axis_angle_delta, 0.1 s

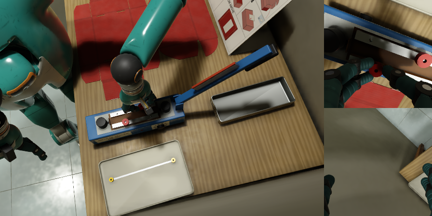R 391 -91 285, 20 -43 -88, -27 84 -48, 126, tips 0 -75 146, 12 74 147, -12 74 147. L 359 250 100, 1 0 -100, -8 -100 0, 11, tips 0 14 145, 12 -14 146, -12 -14 146. Base. Camera 643 172 829, -30 17 -94, 58 81 -5

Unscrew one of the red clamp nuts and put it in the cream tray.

right position: 0.0 0.0 0.0
left position: 0.1 0.0 0.0; rotation: -0.01 -0.01 1.00 28.0; gripper: 0.0; thumb: 0.0 -1.0 -0.4; index: 0.0 0.7 -0.3; middle: 0.0 0.8 -0.3
base: 0.0 0.0 0.0
